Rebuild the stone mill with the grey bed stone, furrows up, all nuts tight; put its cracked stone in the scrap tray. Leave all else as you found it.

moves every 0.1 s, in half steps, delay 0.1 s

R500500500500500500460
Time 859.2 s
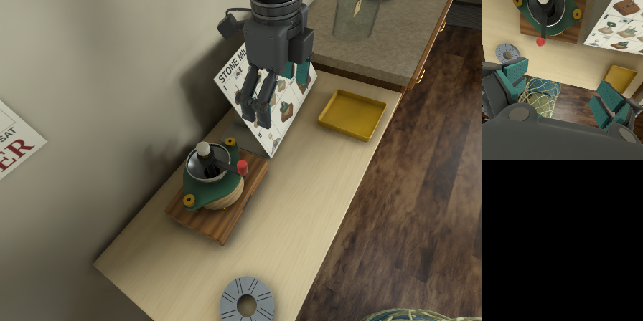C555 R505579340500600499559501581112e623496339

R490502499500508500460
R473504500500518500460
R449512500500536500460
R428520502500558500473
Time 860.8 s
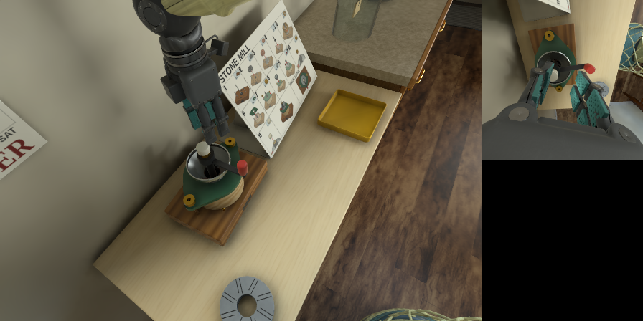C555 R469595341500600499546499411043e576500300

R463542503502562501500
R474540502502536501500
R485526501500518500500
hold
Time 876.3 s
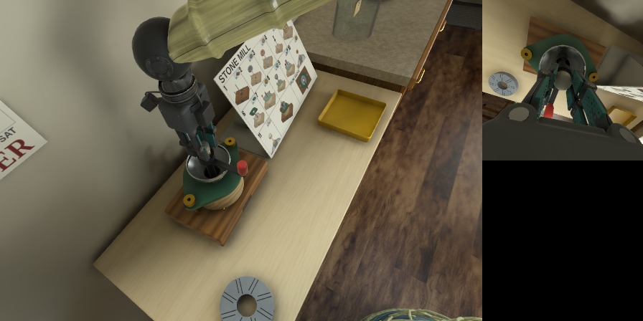C555 R464610342500600501525499597027e580521342

R498502499498388499500
R498502499498388499500e507540544
R498502499498386499500
R498502499498388499500e504542539
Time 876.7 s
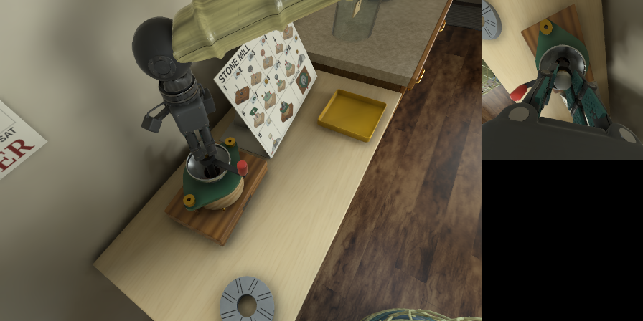C555 R464610342500600501444500583027e582529351

R498502499498390499500
R498502499498392499500e500538532
R499502497499392497500
R499502497499392497500e498538527
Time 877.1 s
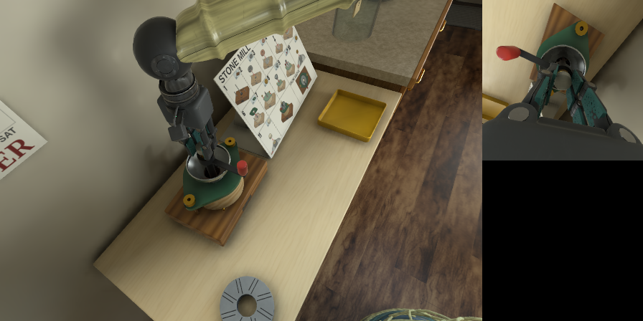C555 R464610342499600500401499515027e582536357

R499502497499394497500
R499502497499394497500e499536523
R499502497501394498500
R501502498501392498500e498534518
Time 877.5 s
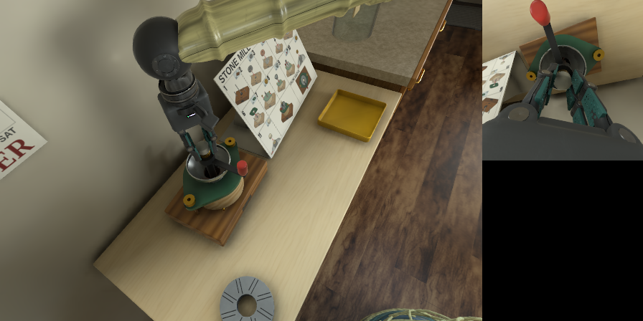C555 R464610342500600500421500439027e582543362

R500500500501406498510
R500502500499446497500
hold
R501500498500498500500
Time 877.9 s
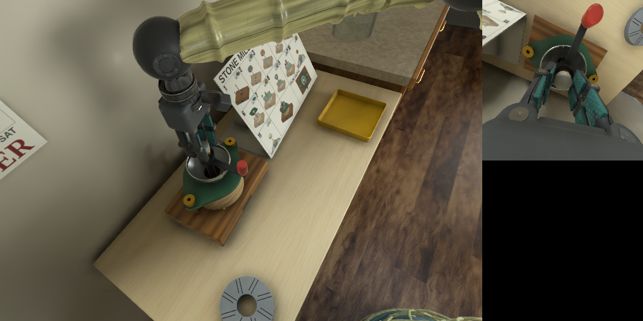C555 R464610343500600500464500407037e582547364

R501498498502514501500
R501498498500554500500e500486494
R499498497500590500500
R498500499500604500500e499474483
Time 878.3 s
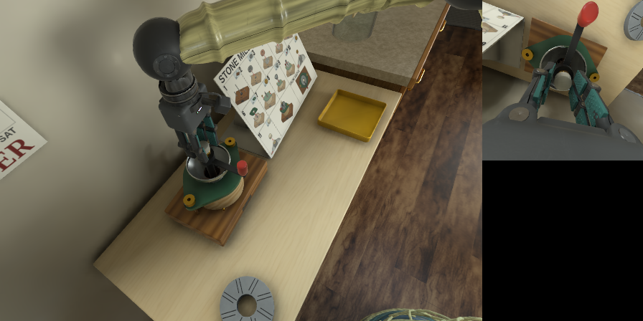C555 R464610342500600500440500420037e582544363

R501500498500606500500
R500500500501606503500e502470482
R500498500501606503500
R501498498500606500500e499468477
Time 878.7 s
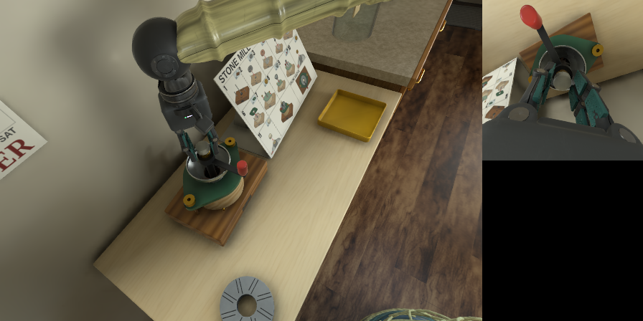C555 R464610342500600500401500488037e582537358

R501498498500606500500
R498500499500606500500e497468472
R500500500500608500500
R501498498502610501500e496466467
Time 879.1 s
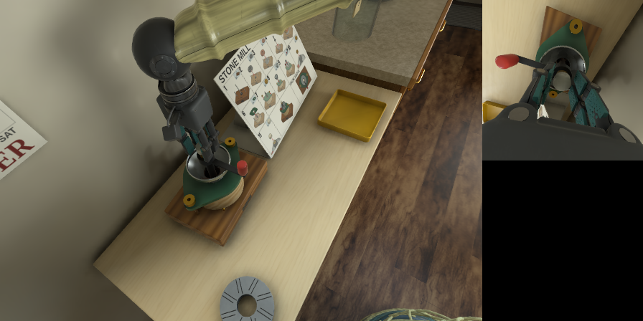C555 R464610342500600500423500564037e581530352

R501498498502612501500
R501500498499610502500
R500500500499610502500e494466460
R500498500500612500500
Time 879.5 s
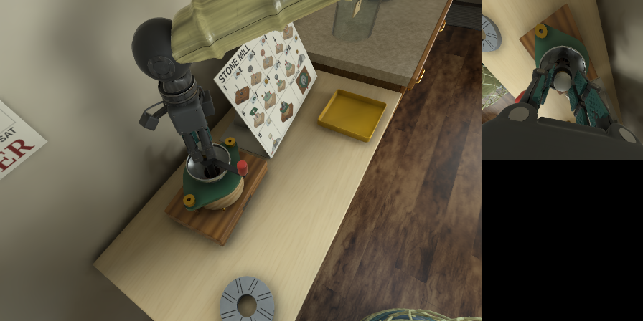C555 R464610342500600500496500600037e580522344

R500498500502614501500e489466450
R501498498502616501500
R501498498500616500500
R500498500500616500500e483470442
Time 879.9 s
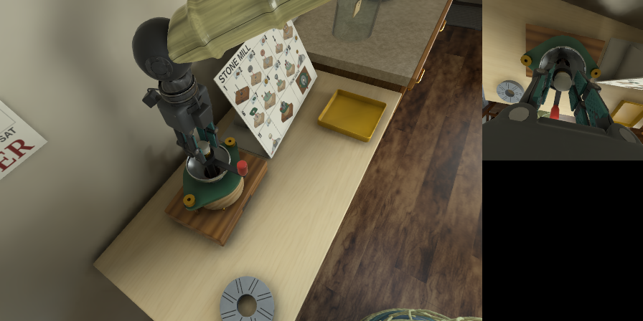C555 R464610342500600500574500567037e578515331

R500500500502616501500
R500500500502616501500e482476438
R501498498500616500500
R501498498500616500500
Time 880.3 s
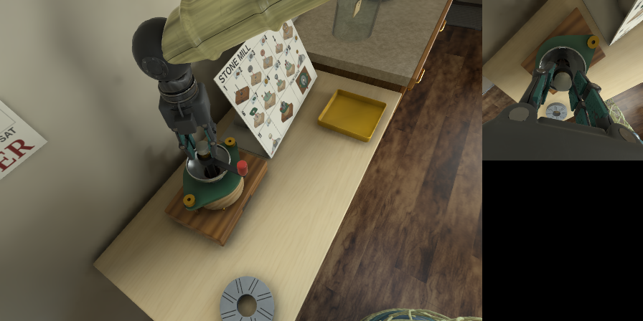C555 R464610342500600500599500485037e574510318

R498500499502616501500e477486429
R498498499502606501485
R500498500502562501500
R502500501500520500500
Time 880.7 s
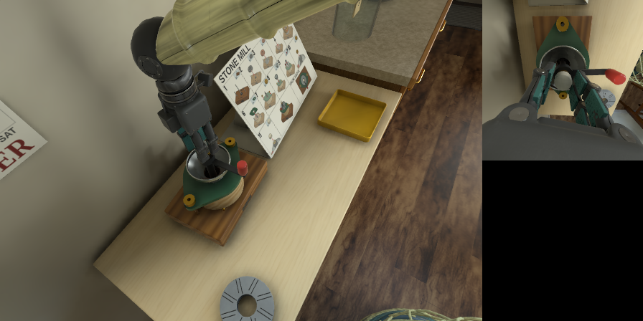C555 R463610342500600500558500418033e569507305

R502500501500502500500
hold
R500500500500498500493
R500500500500498500504
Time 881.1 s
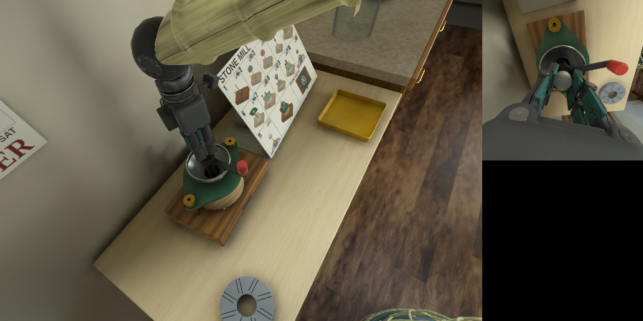C555 R463610342500600500555500416027e569507305

hold
hold
hold
hold
R502500501500452500500
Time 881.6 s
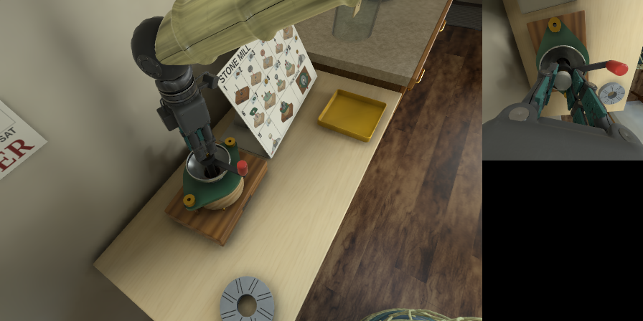C555 R463610342500600500556500417027e569507305

R500502500500402500500e523508564
R502502501498384499500
R499502502498384499500
R500502500498382499500e523522573
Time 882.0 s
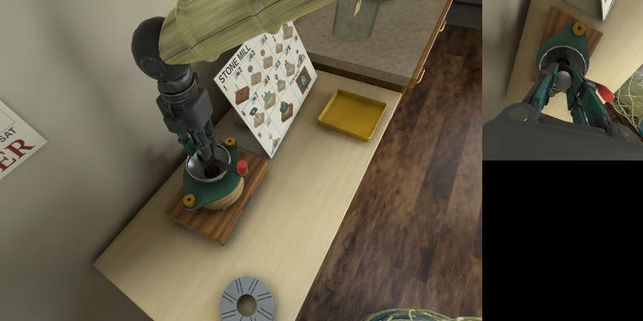C555 R464610342500600500598500482027e574510318

R500502500498382499500
R499502502499384497500e518532569
R497502501499384497500
R497502501499384497500
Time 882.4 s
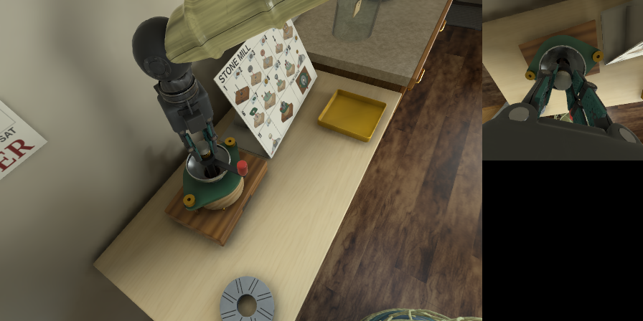C555 R464610342500600500576500565027e578516333

R498502499500384500500e513536559
R498502499500386500500
R498502499498386499500
R498502499498388499500e506540546
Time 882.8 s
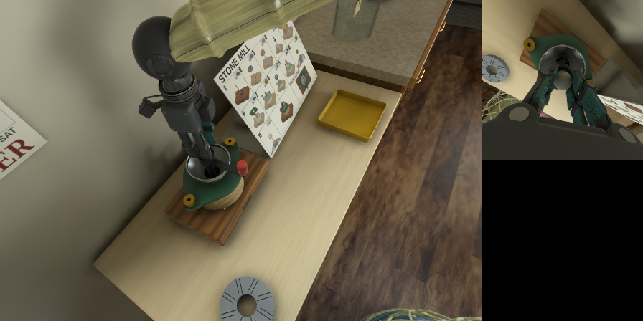C555 R464610342500600500499500600027e581523344

R498502499500388500500
R498502499498388499500e504540541
R498502499498388499500
R498502499498390499500e502540534
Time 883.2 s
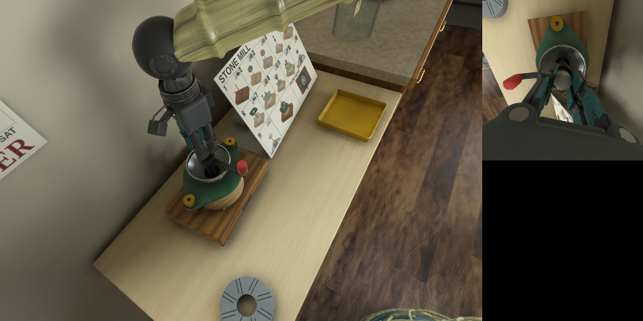C555 R464610342500600500425499566027e582531353

R498502499499392497500
R499502497499394497500e499538529
R499502497498394499500
R499502497498394499500e498536525
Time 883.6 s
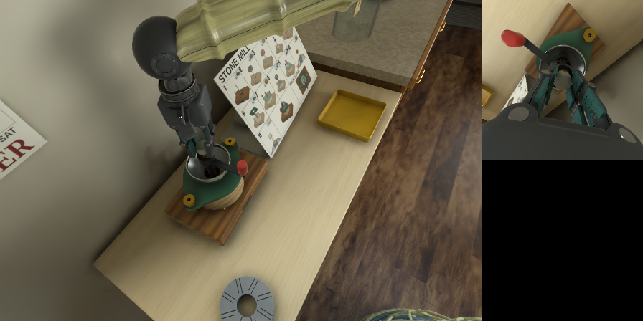C555 R464610342499600500400499490027e582538359

R499502497499394497500
R499502497499394497500e498536520
R501502498501394498500
R500502500501398498510e497530516
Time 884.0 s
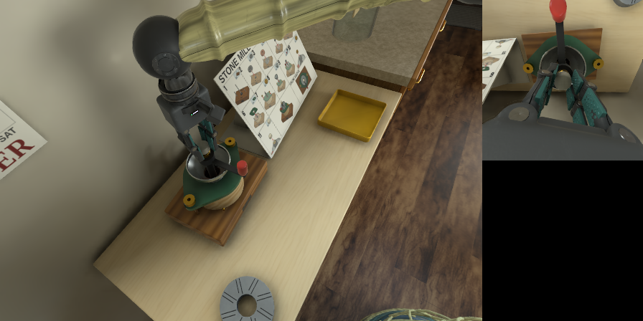C555 R464610342499600500438500421027e582545363

R500502500501434498500
hold
R501498496500496500500
R501498496500504500500
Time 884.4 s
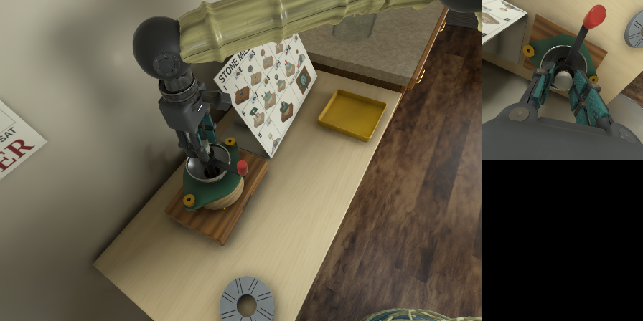C555 R464610342500600500464500407037e582548365

R500500500500542500500
R498500499500582500500e500480487
R499498497500602500500
R501498498500606500500e500472481
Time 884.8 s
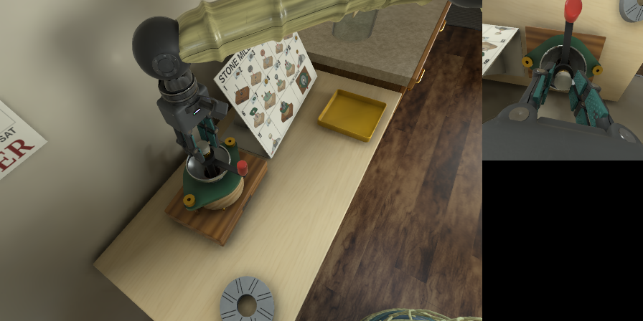C555 R464610342500600500423500437037e582544362

R500498500502606501500
R498500499501606503500e500468479
R501498498499606502500
R501500498500606500500e499472479
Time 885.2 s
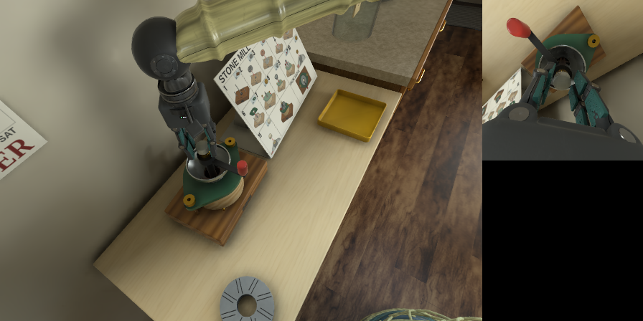C555 R464610342500600500401500512037e582537357

R501500498500606500500
R498500499500608500500
R500498500502610501500e498464468
R501498498502610501500
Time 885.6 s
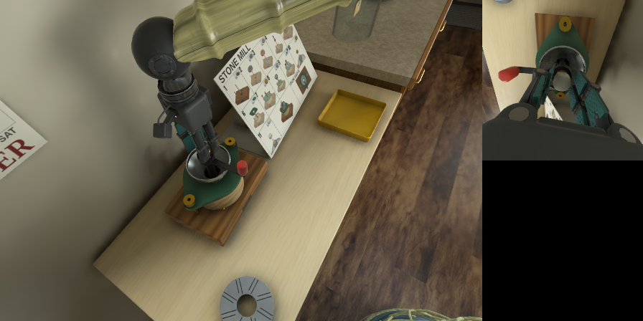C555 R464610342500600500441500581037e581529351

R500498500500610500500
R500498500500610500500e494466460
R501498498502612501500
R501500498502614501500e491466455
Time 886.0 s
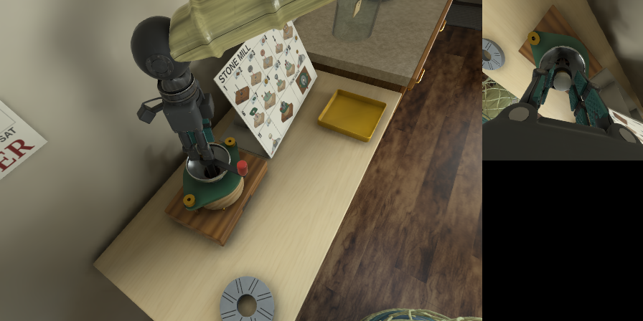C555 R464610342500600500522500598037e580521342

R500498500501616503500
R500500500499616502500
R501500498500616500500e485470443
R499498497502616501500
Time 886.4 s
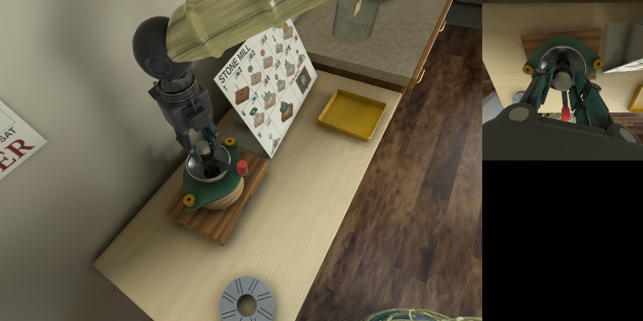C555 R464610342500600500589500545037e577514330

R498498499502616501500e482474438
R500498500500616500500
R502500501500616500500
R500500500502616501500e477484429
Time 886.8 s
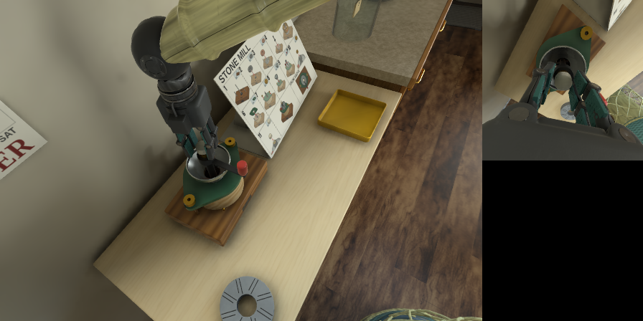C555 R464610342500600500591500459037e573509316

R499498497502612501485
R500498500502576501500
R500500500500530500500
R500500500
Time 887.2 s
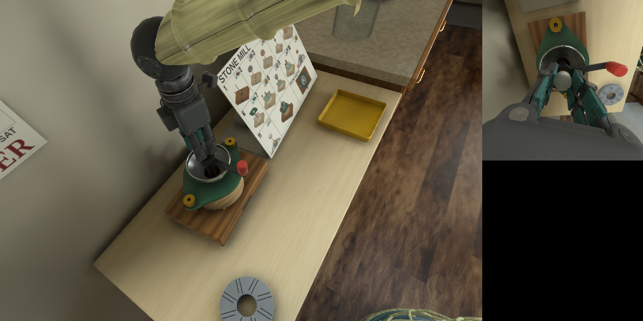C555 R463610342500600500555500417028e570508306

R500500500500496500500
R500500500500458500493
R500500500500412500500e521508557
R500500500500388500504
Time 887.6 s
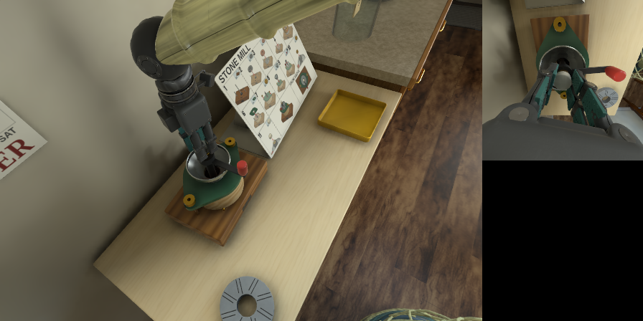C555 R464610342500600501579500438028e572508311

R500500500498382499500e525518578
R498500499498380499500
R498500499498380499500
R498500499498382499500e520532569
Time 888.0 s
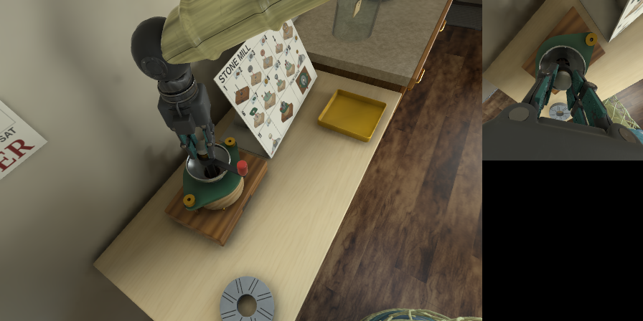C555 R464609342500600501597500523028e576512326

R498500499498382499500
R498500499498384499500
R498500499498386499500e512536561
R498500499498386499500
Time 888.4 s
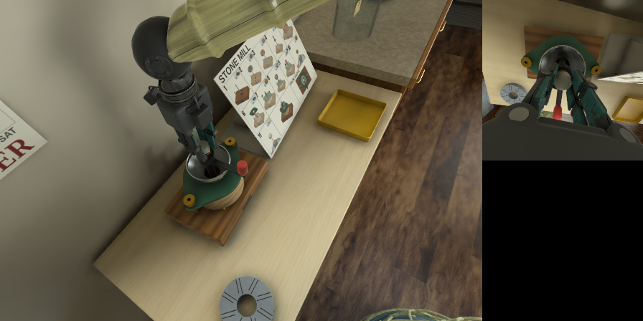C555 R464609342500600501545499589028e580519339

R498500499498386499500
R496500499500388500500e508540547
R496500499498388499500
R496500499498388499500
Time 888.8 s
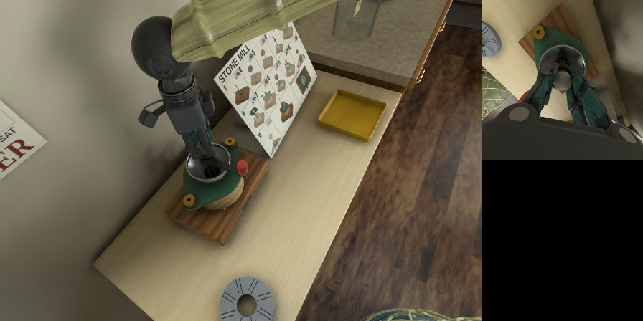C555 R464609342500600501463500593028e581527349

R498500499498390499500e505540537
R499500497498390499500
R498500499498392499500e504538533
R499500497498392499500
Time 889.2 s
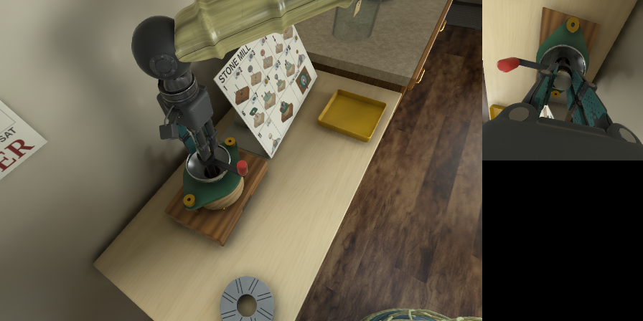C555 R464609342500600501407500536028e582535356

R499500497498392499500e500536527
R499500497499392497500
R498498499499392497500e497536522
R498496499501394498500
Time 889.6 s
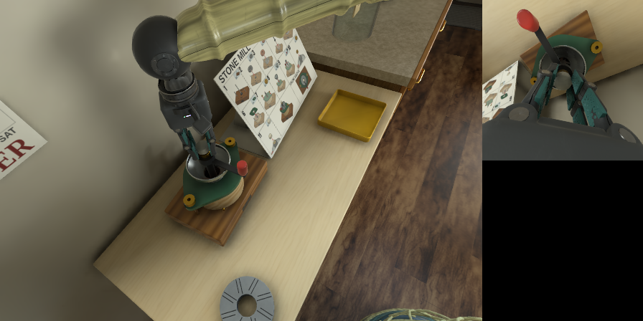C555 R464609342500600500410500456027e582542361

R500494500500394500500e498530518
R500492500500394500500
R501494498501418498500
R501500498501460498500
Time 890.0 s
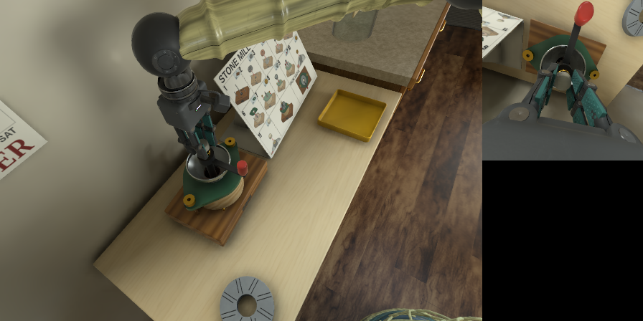C555 R464608342500600500463500407027e582547364

hold
hold
R500498500
Re499506504
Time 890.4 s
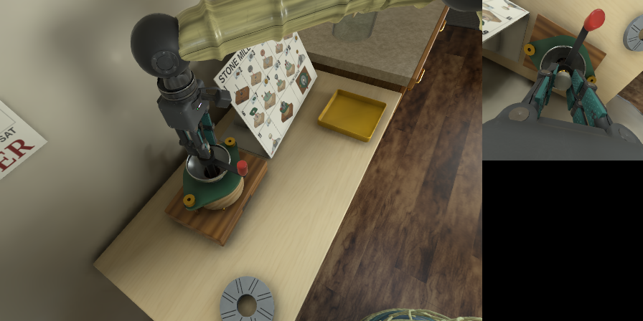C555 R464609342500600500467500406027e582547364

hold
hold
R502488494
R505476485500502500500
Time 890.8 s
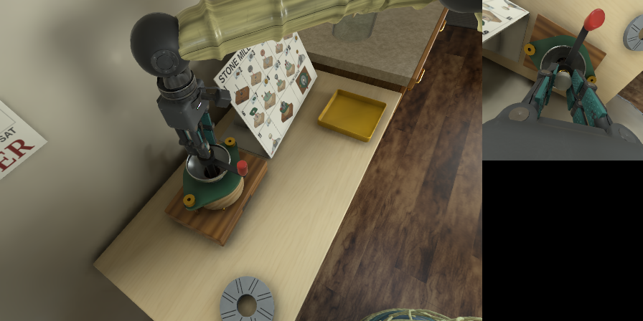C555 R464608342500600500467500406027e582547364

R513474460500510500500
R522484433500518500500
R527504416500526500500e508478490
R531522411500532500500e504484493
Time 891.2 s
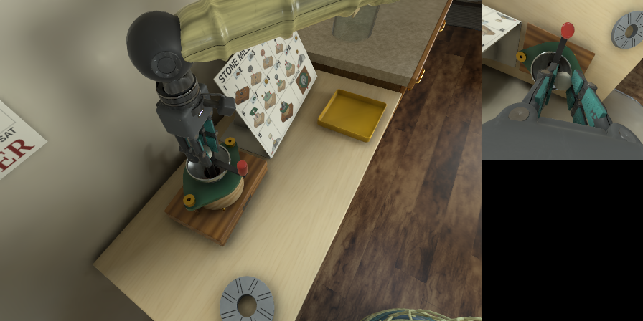C555 R468605329500600501455500411027e584542362

R532546420498536499500
R531564430498538499500
R528582446498538499500
R526590458500538500500e493512502
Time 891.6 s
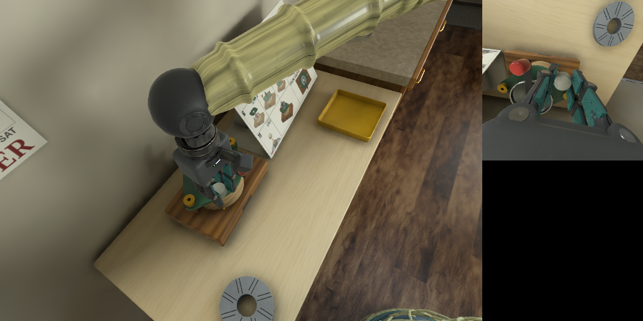C555 R475618314500600500432500427027e583540361

R525594468500536500500e492520506
R524596470499532502500e488520505
R524596470499530502500e485518501
R524592466500528500500e480518496
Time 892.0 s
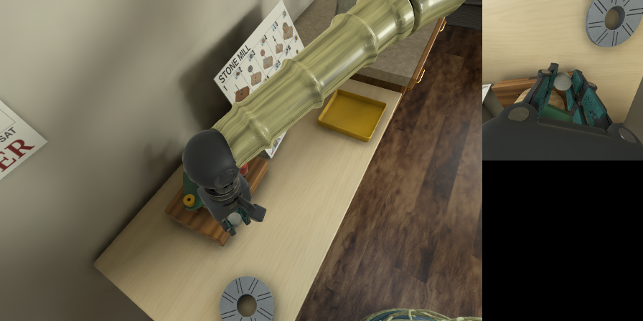C555 R481640307500600501415500447027e581544361

R522588463498526499500e477518493
R522586465498522499500e475520492
R514572475500512500500e477522495
R506556487e482522498
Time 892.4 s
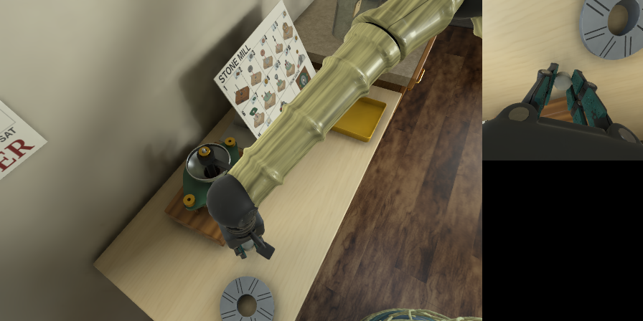C555 R485658300500600500408500460027e575548360

R501538496
R502526501
R500512500
hold
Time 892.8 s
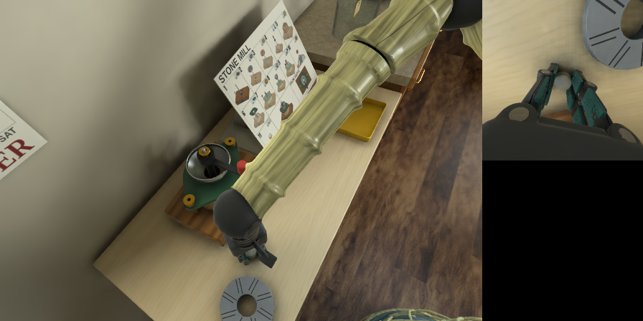C555 R485663300500600500408500460027e573551360

hold
R498500499
hold
hold
hold
R500500500
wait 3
R500500500500500500515
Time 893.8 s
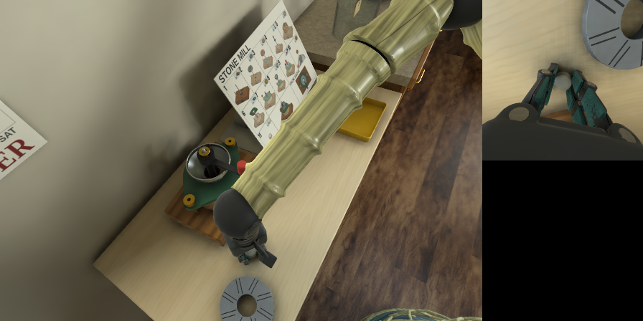C555 R485663300500600500408500460027e573551359

hold
hold
hold
R499496497
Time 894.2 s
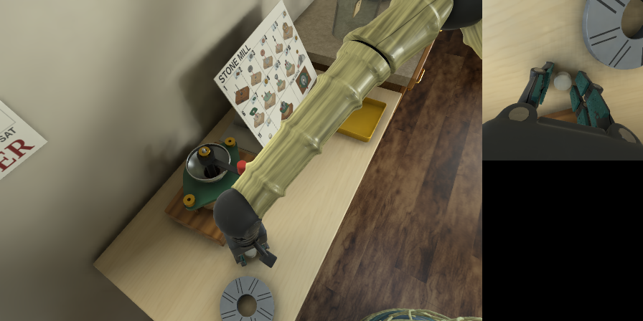C555 R485664300500600500408500460043e573551360

R499486497
R500472500
R498452506500502500500
R494432511500506500500e523472501
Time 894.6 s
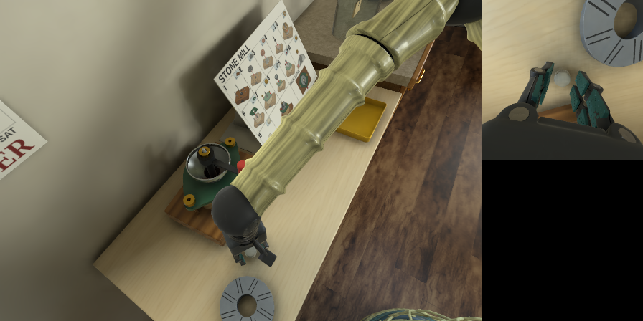C555 R485657300500600500408500461043e575547359

R483416520500512500500e523470499
R472408527500516500496e519468494
R463408530500520500500e510470489
R455412529500522500500e501472484
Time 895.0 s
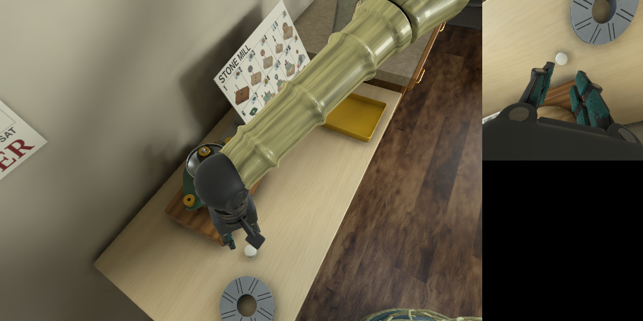C555 R479638306500600500404500472039e580541358

R448416531500526500500e493474477
R446420537502528501500e489478475
R449426548502530501500e490484480
R456432559500532500500e494488486
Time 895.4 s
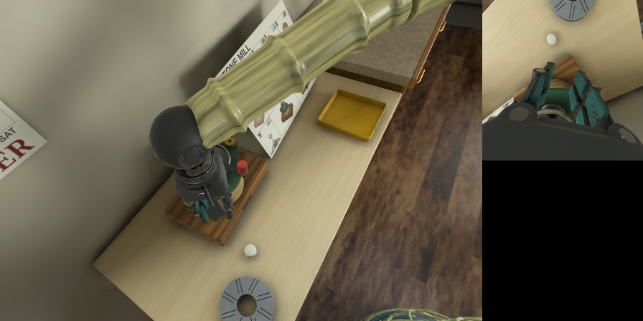C555 R468620314500600500400500492039e578536354

R468438574500530500500e502490494
R481446584502526501500e510492501
R493456588502522501500e518496510
R503466583502518501500e518500514
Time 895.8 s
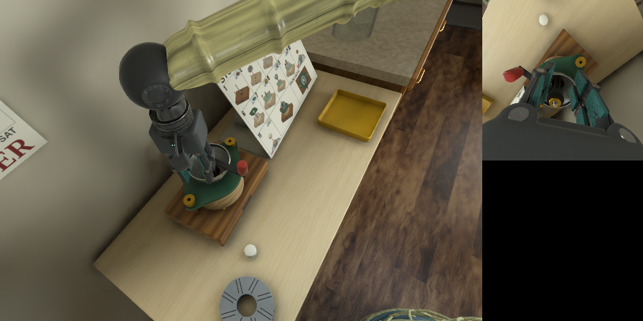C555 R463608332500600500401500513039e580535354

R506484565502512501500
R505498542500506500500
R502502520
hold
